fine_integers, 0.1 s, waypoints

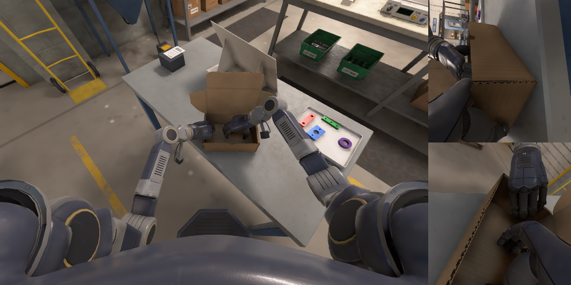R 490 -102 817, 1 0 -100, 12 99 0, 65, tips 14 7 124, 20 86 125, 4 87 125, -12 87 122, -28 89 109. L 514 41 827, 67 -6 -74, 2 100 -6, 8, tips 14 -35 124, 21 -57 124, 4 -59 125, -13 -60 121, -28 -59 109. Base. Head 0 60. Camera 93 0 1454, 50 0 -87, 0 -100 0
48998,-10231,81667,1922,31277,54,6469,1392,661,12387,2035,8602,12490,397,8657,12462,-1236,8710,12165,-2792,8899,10933,51442,4150,82680,-100,24034,-805,760,1361,-3542,12376,2076,-5740,12446,395,-5865,12480,-1262,-5957,12113,-2809,-5930,10930,0,0,0,9,10518

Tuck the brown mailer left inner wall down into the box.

48862,-10261,80832,1868,31333,-59,6434,1493,702,12415,2089,8563,12558,423,8621,12541,-1229,8668,12157,-2792,8894,10935,51732,4159,82428,0,23814,-854,3463,1468,-2030,12478,2076,-7421,12553,394,-7397,12588,-1262,-7285,12171,-2916,-7259,10988,-8,-1,2,-23,10503
